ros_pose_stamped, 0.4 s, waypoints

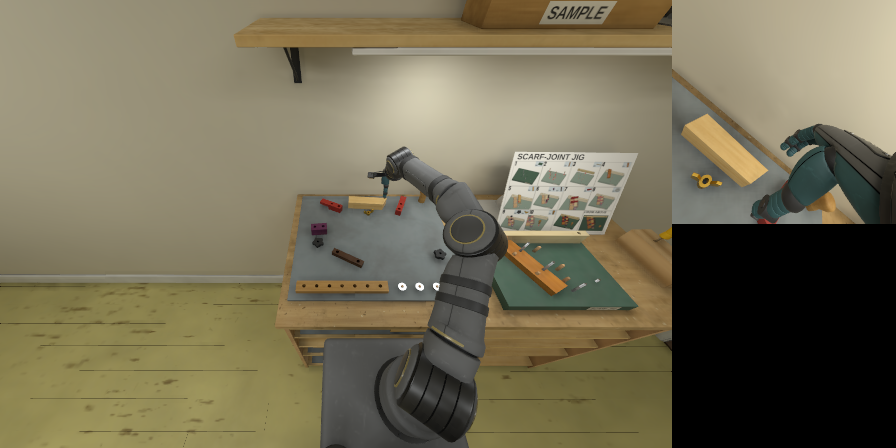R 681 -27 994, 0 0 -100, 99 -13 0, 68, tips 13 -1 104, 20 79 105, 6 79 105. Base. Head 0 49. Camera 18 158 1542, 66 0 -75, 0 -100 0
pose: {position: {x: 0.6812, y: -0.0266, z: 0.9941}, orientation: {x: 0.752, y: 0.659, z: 0.000, w: 0.001}}
gripper: {position: 0.0680}
thumb: {thumb_x: 0.0128, thumb_y: -0.0012, thumb_z: 0.1045}
index: {index_x: 0.0196, index_y: 0.0794, index_z: 0.1053}
middle: {middle_x: 0.0059, middle_y: 0.0795, middle_z: 0.1047}
base: {forward: 0.0000, left: 0.0000, turn_left: 0.000}
head: {pan: 0.000, tilt: 0.849}

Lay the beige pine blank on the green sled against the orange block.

pose: {position: {x: 0.7152, y: 0.0301, z: 0.9378}, orientation: {x: 0.735, y: 0.678, z: 0.000, w: 0.001}}
gripper: {position: 0.0681}
thumb: {thumb_x: 0.0127, thumb_y: -0.0014, thumb_z: 0.1044}
index: {index_x: 0.0196, index_y: 0.0793, index_z: 0.1053}
middle: {middle_x: 0.0059, middle_y: 0.0793, middle_z: 0.1047}
base: {forward: 0.0000, left: -0.0001, turn_left: 0.000}
